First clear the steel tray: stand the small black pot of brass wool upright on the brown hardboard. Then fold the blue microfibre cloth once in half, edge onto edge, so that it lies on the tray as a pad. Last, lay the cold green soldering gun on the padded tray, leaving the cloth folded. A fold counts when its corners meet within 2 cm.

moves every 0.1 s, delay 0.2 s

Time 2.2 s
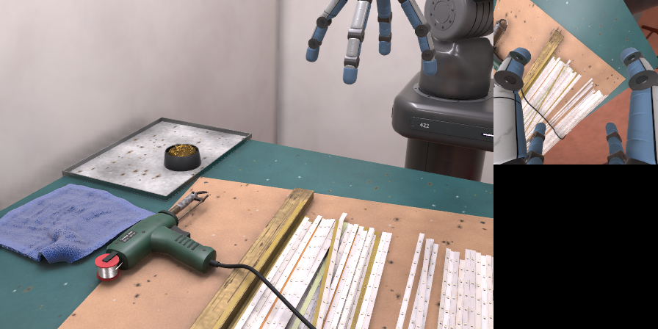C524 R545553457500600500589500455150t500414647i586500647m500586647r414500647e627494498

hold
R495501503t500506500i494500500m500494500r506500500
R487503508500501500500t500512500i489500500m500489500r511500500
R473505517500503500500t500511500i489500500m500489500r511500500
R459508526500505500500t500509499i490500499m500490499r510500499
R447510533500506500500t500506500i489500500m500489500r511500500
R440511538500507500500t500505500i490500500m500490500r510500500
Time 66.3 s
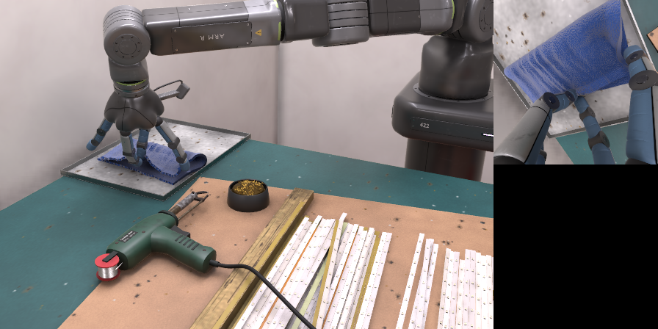C524 R450609501495596529474527407000t500493648i589500646m500508649r404500643e541547510

hold
Ri501500499
Rt500516491r496500497
Rt500507494i507500496m500486490r492500495
Rt500490498i517500491m500505496r486500489
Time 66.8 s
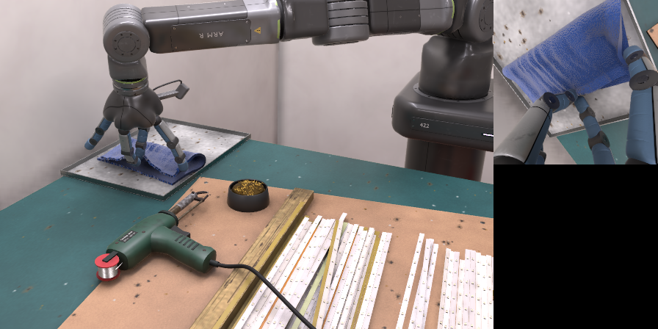C524 R450609501495596527473525407000t500493648i589500645m500508649r403500642e541547510

Rt500481499i517500490m500518498r487500491
Rt500482499i517500489m500521499
Rt500485500i512500491
Rt500494500m500508500r495500496
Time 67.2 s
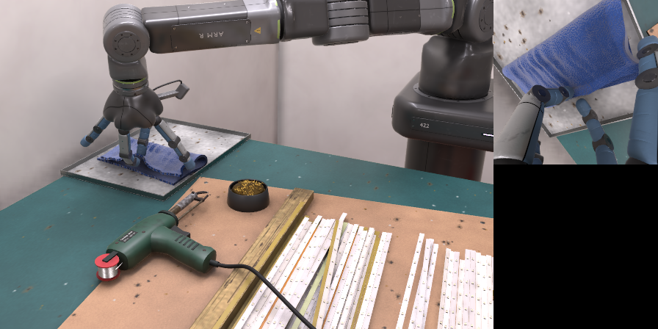C524 R450609501495596527473525407018t500481647i604500637m500516646r393500636e541547510

Rr495500495
R500499500
R502493500
R505487499r496500496
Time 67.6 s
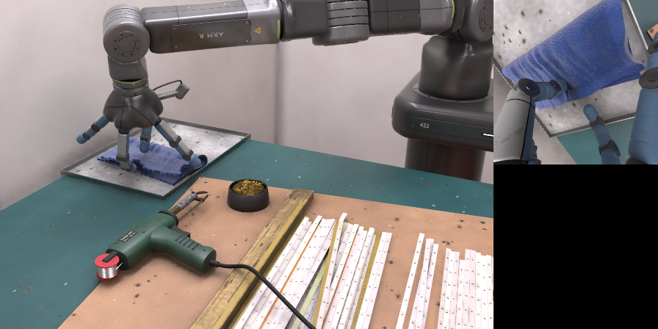C524 R450609501495596527473525407040t500472647i614500630m500528646r388500631e541547510

R511483496502498498500r496500496
R519483493504495496500
R527487489506492494500
R533491487508490493500
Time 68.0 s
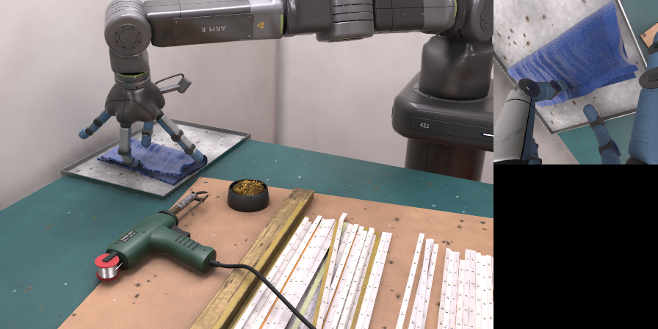C524 R452605501495596528474526407040t500472647i614500630m500528646r389500633e543545508

R533495487508490493500r496500496
R530497488507491494500
R520498492505494496500
Rr496500496
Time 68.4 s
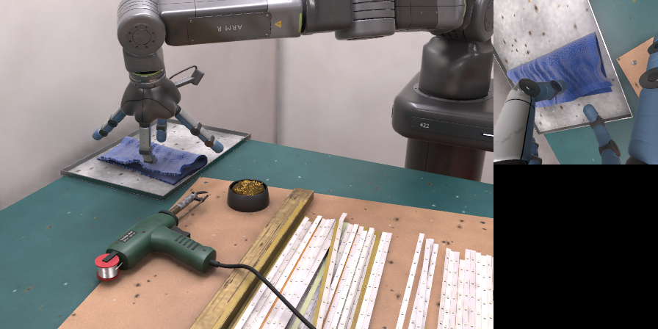C524 R461603497499594534486534407040t500472647i614500630m500528646r390500633e549543499

hold
hold
hold
Rr496500496
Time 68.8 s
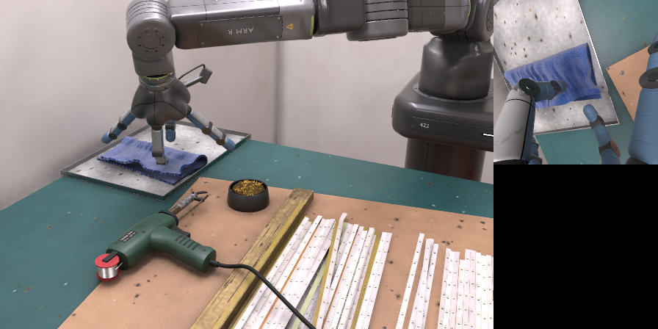C524 R465602496500593537490537408040t500472647i614500630m500528646r390500633e554542495

R501500501
R505502507502500499500
R510504514503500499500r493500494
R515507521505500499500
R518510526505500500500r496500496
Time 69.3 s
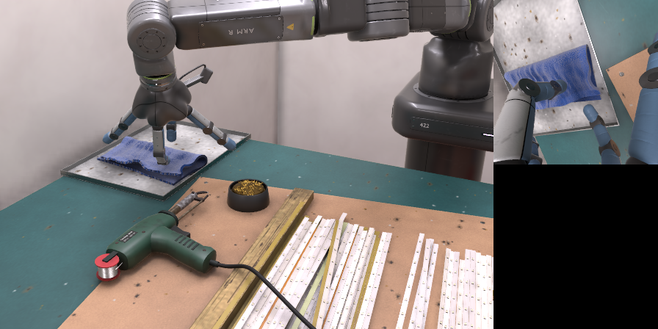C524 R465602496500592538490538408040t500472647i614500630m500528646r390500633e554542495

R517513523505500500500
R513516518
R507517509r496500497
R503516501r496500496
